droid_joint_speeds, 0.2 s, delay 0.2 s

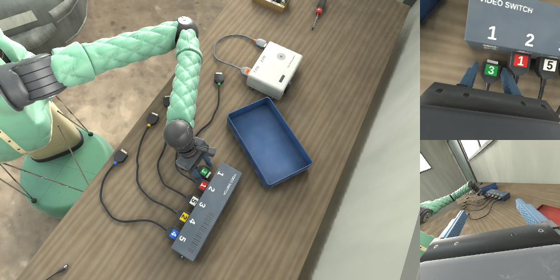R joints 51 34 -29 114 -63 58 -27, 687 -34 248, -7 100 -7, 99 6 -12, 110. L joints -46 74 54 132 -117 88 58, 529 617 20, 38 23 -89, 51 -86 0, 50. Torso joints 457. Camera 821 482 1014, -36 19 -92, 43 90 2

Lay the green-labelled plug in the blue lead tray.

[0.00, 0.00, 0.00, 0.00, 0.00, 0.00, 0.00, 0.00, 0.00, 0.01, -0.01, -0.01, 0.01, 0.00, 0.00, 0.91, 0.000]
